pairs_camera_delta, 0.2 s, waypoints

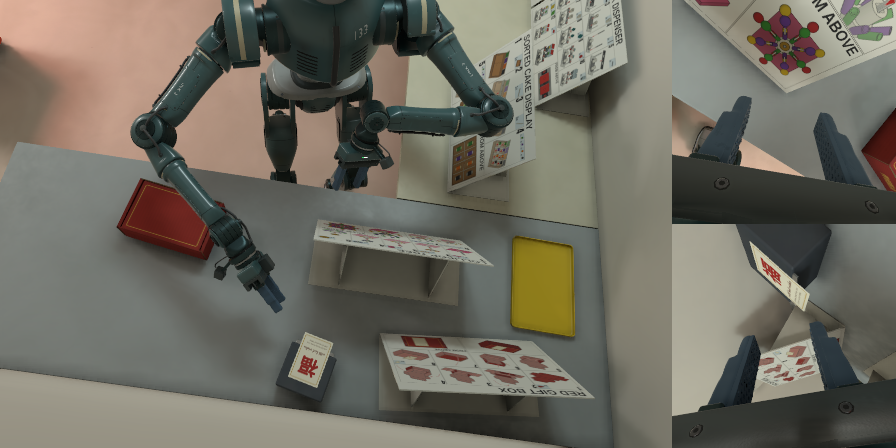R -138 187 1160, 55 81 21, 2 -26 97, 44. L 29 -106 1280, -30 71 64, -83 13 -54, 56. Base. Camera 1313, 8 -35 -93

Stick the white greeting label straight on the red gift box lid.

R: position x=+25 y=+23 z=+22 rotation rx=+0.7 ry=+6.8 rz=-0.4 | L: position x=+0 y=+0 z=+0 | base forward=+0 left=+0 turn_left=+0.0
